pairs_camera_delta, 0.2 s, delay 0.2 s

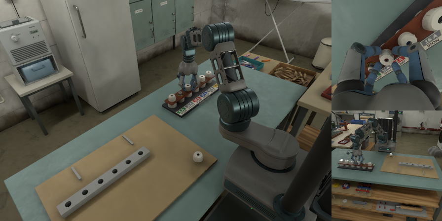R 127 -140 1248, 5 77 64, 75 40 -53, 46, tips 0 -32 157, 33 0 157, 0 33 157, -32 0 157. Base. Camera 771, -4 -77 -64

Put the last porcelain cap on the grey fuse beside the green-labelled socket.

position x=-1 y=-8 z=-6 grip=+2 thumb thumb_x=+0 thumb_y=-1 thumb_z=+1 index index_x=+1 index_y=+0 index_z=+1 middle middle_x=+0 middle_y=+1 middle_z=+0 ring ring_x=-2 ring_y=+0 ring_z=+0
